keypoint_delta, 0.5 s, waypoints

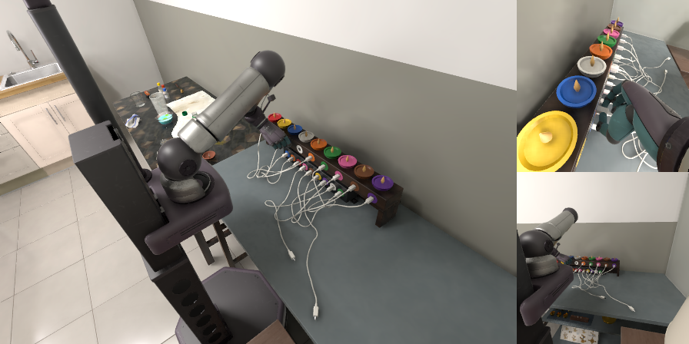R 30 700 973, 38 90 23, 52 0 -86, 2, tips 16 35 106, 18 58 109, 7 45 63, -10 43 56, -22 42 51. Base. Camera 801, -9 65 75, 99 13 0

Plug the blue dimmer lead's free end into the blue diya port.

R498499499496500507503500494t500495500i499504500m500500501r500500500l500500500 B500500500
